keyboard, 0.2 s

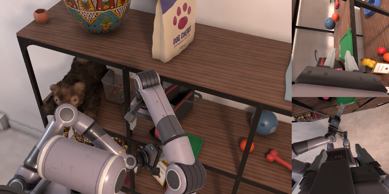R -1 840 762, 0 100 0, 91 0 -42, 94. L 95 1103 884, 84 25 48, -23 97 -11, 32. Camera 1151, 0 67 74, 100 1 0

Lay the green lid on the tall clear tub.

L> d5 f19 s10 i4 q4 l6
